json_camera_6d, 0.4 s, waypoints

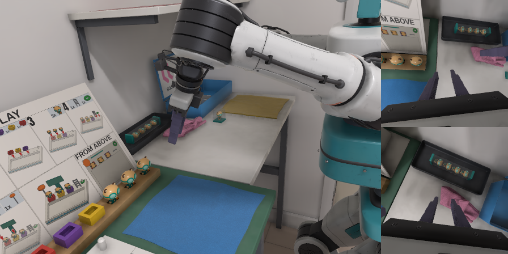R -48 -44 1041, -18 88 44, 21 -41 89, 41. L -44 22 855, -21 75 62, 28 -56 78, 39. Base. Camera 459, -8 -91 -40
{"right": {"position": [-0.048, -0.044, 1.041], "rotation": [-0.960, -0.257, 0.108, 0.209, -0.407, 0.889], "gripper": 0.041}, "left": {"position": [-0.044, 0.022, 0.855], "rotation": [-0.936, -0.340, 0.091, 0.280, -0.562, 0.778], "gripper": 0.039}, "base": [0.000, 0.000, 0.000]}

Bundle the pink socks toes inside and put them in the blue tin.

{"right": {"position": [-0.054, -0.041, 1.035], "rotation": [-0.959, -0.263, 0.104, 0.208, -0.406, 0.890], "gripper": 0.041}, "left": {"position": [-0.042, 0.023, 0.851], "rotation": [-0.946, -0.316, 0.075, 0.251, -0.561, 0.789], "gripper": 0.039}, "base": [0.000, 0.000, 0.000]}
